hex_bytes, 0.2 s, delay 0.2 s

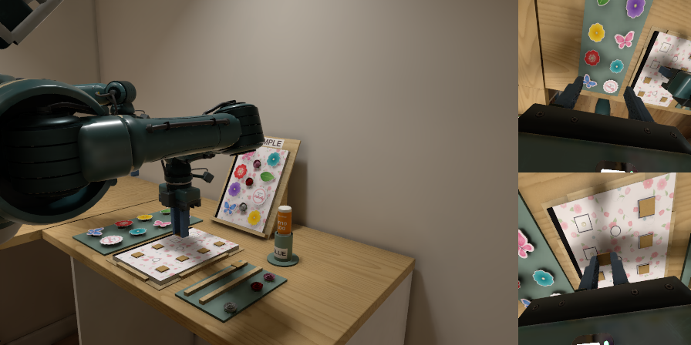R -197 375 921, 0 100 0, 77 0 -63, 21. L -363 237 1021, 0 100 0, 77 0 -63, 72. Base. Camera 419, 0 23 97, 100 -2 0

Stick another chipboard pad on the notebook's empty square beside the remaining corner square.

7FF7DE816800800800D51800800800800800800587800800800
